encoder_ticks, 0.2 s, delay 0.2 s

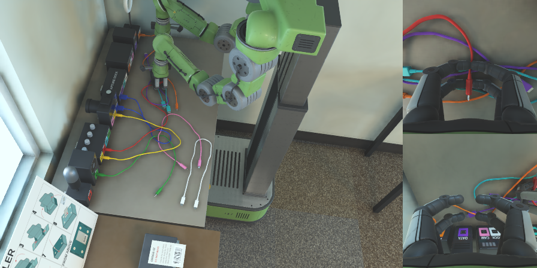R joints 11 -12 41 87 115 154 13, 443 -269 74, 1 0 -100, 0 100 0, 18, tips 19 -17 131, 18 17 130, -18 17 131, -18 -18 130. L joints -43 4 33 61 135 117 -64, 438 -95 -3, 10 5 -99, 41 -91 0, 0, tips 18 7 131, 18 -5 131, -18 -10 127, -18 9 127. Torso joints 695. Base. Camera 206 1058 1337, 0 -57 -82, -99 -11 8
2175,1906,2517,3036,3352,3805,2197,18,19,-17,131,18,17,130,-18,17,131,-18,-18,130,1564,2092,2426,2739,3580,3381,1325,0,18,7,131,18,-5,131,-18,-10,127,-18,9,127,695,0,0,2048

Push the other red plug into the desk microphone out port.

2175,1906,2517,3036,3352,3805,2197,18,19,-17,131,18,18,131,-18,17,130,-18,-18,131,1586,2110,2422,2723,3584,3374,1308,0,18,-5,122,18,14,117,-18,5,121,-18,-5,121,695,0,0,2048
